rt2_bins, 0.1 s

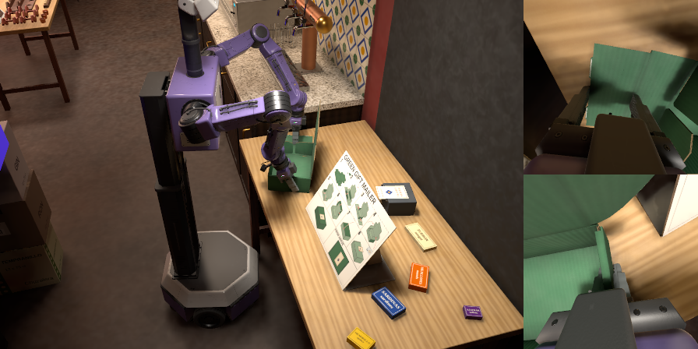R 427 -116 26, 44 -7 -90, -15 -99 0, 14. L 459 271 16, -1 -7 -100, -14 -99 8, 75. Base. Camera 300 -1592 1279, -1 78 -62, 100 -1 -3

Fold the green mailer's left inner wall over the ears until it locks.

0 128 128 128 128 128 128 222 128 128 127 131 127 128 54 128 128 128
